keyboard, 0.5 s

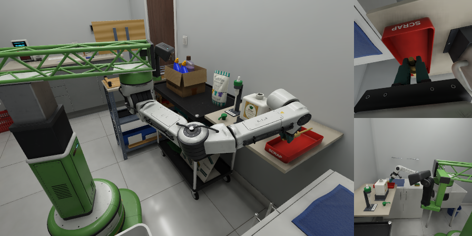R 453 469 614, 45 86 24, -47 0 88, 18. Base. Camera 553, -1 51 86, 100 3 0

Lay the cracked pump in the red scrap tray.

> f12 w2 x18
